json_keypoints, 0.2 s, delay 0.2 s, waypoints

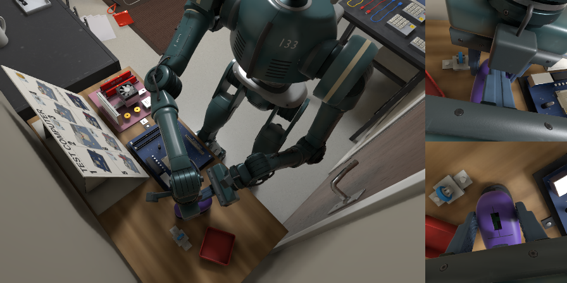R 524 68 58, 0 0 -100, -51 -86 0, 55. L 499 83 97, 75 -44 -50, -50 -87 1, 0. Base. Camera 698 205 891, -43 -22 -88, -61 79 10
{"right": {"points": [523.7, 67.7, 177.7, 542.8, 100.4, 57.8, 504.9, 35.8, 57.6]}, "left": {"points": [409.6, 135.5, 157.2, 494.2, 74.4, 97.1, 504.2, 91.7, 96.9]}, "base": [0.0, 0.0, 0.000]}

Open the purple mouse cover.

{"right": {"points": [523.6, 68.2, 186.7, 540.5, 96.2, 66.7, 506.6, 40.4, 66.6]}, "left": {"points": [399.5, 141.4, 174.2, 482.0, 81.2, 110.3, 492.2, 98.8, 110.1]}, "base": [-0.4, 0.0, 0.000]}
